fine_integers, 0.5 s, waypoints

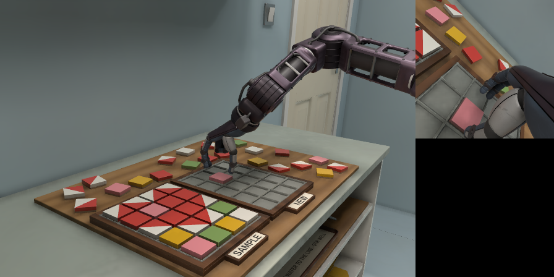R 539 -59 55, 0 0 -100, 98 -19 0, 50, tips 13 7 105, 20 71 105, 5 71 105, -8 34 54, -19 33 48. Base. Camera 238 734 360, 37 -89 -27, -92 -40 4
53903,-5857,5511,24231,19981,-34,5048,1260,748,10470,2009,7056,10543,536,7055,10538,-848,3355,5372,-1850,3348,4762,0,0,0

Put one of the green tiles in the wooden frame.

62473,-11117,5320,21422,23006,-31,5152,1268,710,10474,2006,7077,10543,532,7076,10540,-850,3355,5463,-1824,3336,4817,-1,0,0
